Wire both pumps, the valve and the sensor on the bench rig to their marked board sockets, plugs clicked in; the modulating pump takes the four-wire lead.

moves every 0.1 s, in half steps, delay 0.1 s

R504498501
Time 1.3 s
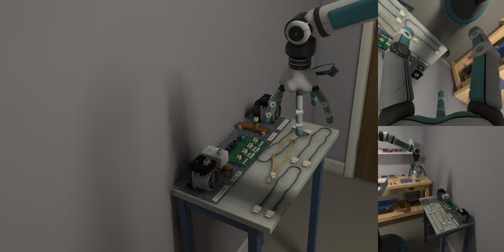C531 R564653518500600500429500430158t500410647i585472647m553573647r447573647l415472647e646557467

Rt500508503i496502502m498497502r503497502l504502502
Rt500537510i482508507m488484507r512485507l518508507
Rt500569507i461516510m475466510r526467510l539517510
Rt500592490i450520508m467456508r534458508l549522508
Rt500580476i454518503m470459502r531460502l545520503
Rt500548478m481474499r520475499
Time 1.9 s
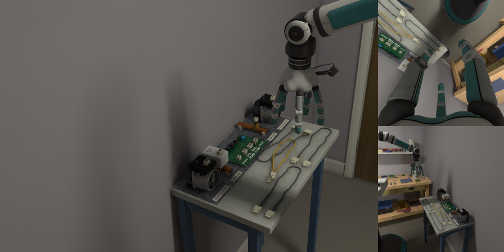C531 R564653519500600500429500430078t500473656i555485656m533546656r468547656l444486656e646557467

Ri490504499m494492499r506493499l511505499
Rt500506495i501500500m498498499r502498499l504501498
Rt500496503i493501491m498497492r503495492l508500491
Rt500489507i492499474m496495475r502493474l507497474
Rt500485510i493498457m500499458r499496459l501494458
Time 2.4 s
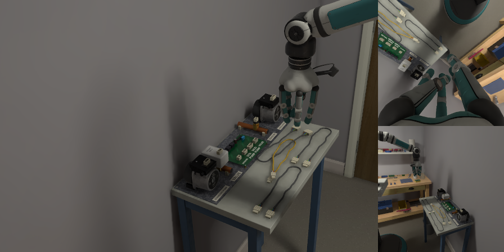C531 R564653519500600500429500430033t500521634i528495656m515522654r487523654l474498654e646557467

Rt500483510i505495461m503504463r496502463l497494464
Rm503506474r497505474l493495479
Rt500492504m503504492r497505492
Rt500497501i504499497m502502497r498503497l496499497
Ri500500499m501501498r499502498l499500498
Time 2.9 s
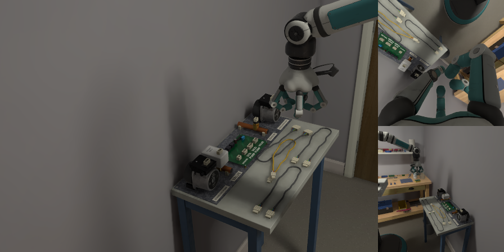C531 R564653519500600500429500430019t500501646i524492610m515521610r485520610l477492612e646557467

Rt500513488i494502502l505502502
Rt500517486i494502502l506502502
Rt500516485i494502502
Rt500511485i494502502l506502502
Rt500508486i494502501l506502501
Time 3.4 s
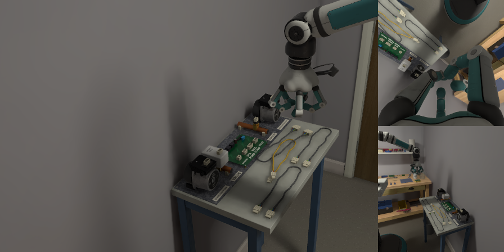C531 R564653519500600500429500430031t500516633i520494611m516522608r484522608l480493613e646557467

Rt500506486i494502501l506502501
Rt500505486i494502501l506502501
Rt500504485i494502501l506502501
Rt500503484i494502501l506502501
Ri494501501l506502501
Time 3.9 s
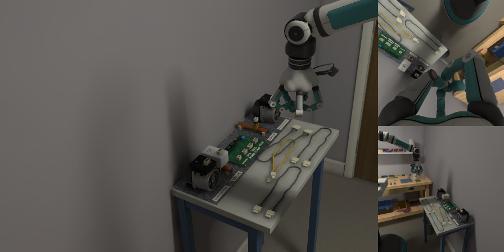C531 R564653519500600500429500430037t500526612i513496614m516522608r484522608l487496615e646557467

Ri494501501l506502500
Ri494501500l506502500
Ri494502500l506502500
Ri494502500l505501501
R504498499i494501500l505501501
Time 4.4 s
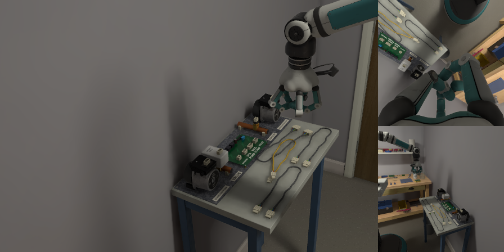C531 R564653519500600500429500430039t500528600i508498618m516522608r484522608l493499619e646557467

R506496500i495501501l504500502
R506496500i496501501l503500502
Ri497500502l503499502
Ri497500502l502499503
Ri498500503l501499503
Ri499500503l501499503 B501499500
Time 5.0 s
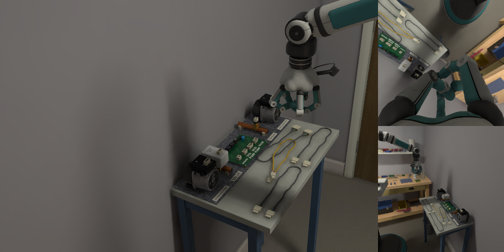C531 R565653518500600500429500430039t500528600i507498625m516522608r484522608l493499626e647557467

Ri500500503l500499503 B505494503
Ri500500504l500499504 B512486508
Ri501500504l499499504 B521476514
Ri501499504l499499504 B529468518
Ri502499504l498499504 B535461522
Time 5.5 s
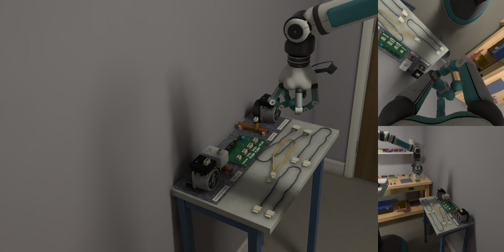C531 R564652523500600500430500428039t500528600i507498632m516522608r484522608l492498633e647557474

Ri503499504l497499504 B539457525
R500500500i503499504l497499504 B541454527
Ri503499504l497499504 B542453527
Ri503499504l497499504 B541455526
Ri503499504l497499504 B538458524
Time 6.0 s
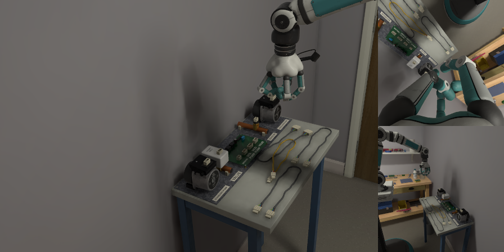C531 R559653545500600500437500422039t500528600i511496638m516522608r484522608l488496639e646557503

Ri503499504l497499504 B533463521
Ri503499504l497499504 B527470518
Ri503499503l496499503 B520478513
Ri504499503l496499503 B512487508
Ri503499503
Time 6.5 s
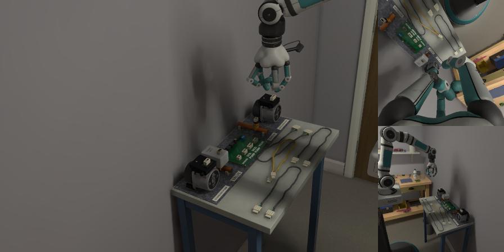C531 R553653562500600500443500418039t500528600i516495644m516522608r484522608l483495645e643557526

hold
hold
hold
hold
hold
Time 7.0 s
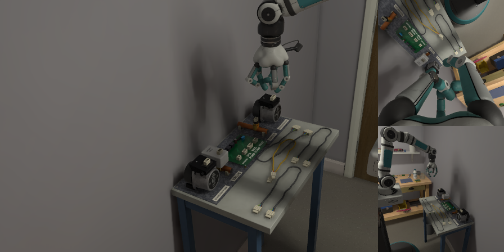C531 R552653561500600500444500417039t500528600i519494647m516522608r484522608l481494646e642557527

hold
hold
R505520503500502500500
R505540507498506499500
R504542509496518500500
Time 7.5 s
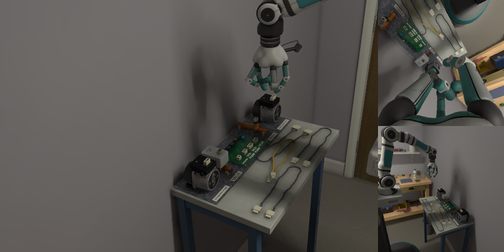C531 R552654562500600500443500418039t500528600i519494647m516522608r484522608l481494646e642557528

R503534506494532499500
R504530505492536498500
R505530507490536497500
R505530507490536497500
R503530506492536498500
